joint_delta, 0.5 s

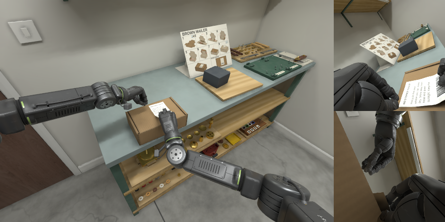R joints 48 15 -81 86 119 55 -91, 611 64 95, 92 10 -37, 31 37 88, 0, tips 12 34 104, 20 44 105, 4 41 105, -8 36 47, -18 35 43. L joints 88 50 -101 93 61 -20 42, 641 155 128, 27 -31 -91, -85 36 -37, 0, tips 12 -35 104, 18 -42 105, 3 -41 105, -10 -42 102, -23 -44 92. Torso joints 671. Base. Head 6 42. Camera 137 10 548, 74 7 -67, 10 -100 0

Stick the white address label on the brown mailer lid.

R502503498503498491505500t500510497i498493497m500493496r500500500l500500500 L448393528395449505533500t500497499i500503499m500501500r500500500l500500500 B500500500 E499500
